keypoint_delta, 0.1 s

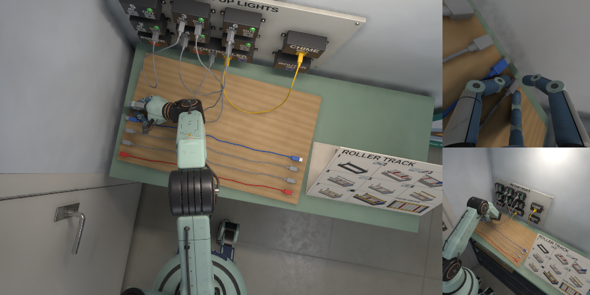R -271 1126 229, -81 55 19, -8 -43 90, 25, tips 0 -20 146, 18 11 146, -18 10 147. Base. Camera 2015, 2 100 8, 100 -2 0

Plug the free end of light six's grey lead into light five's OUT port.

R500501500499497508501505492t500504500i496498500m504498500 B500500500
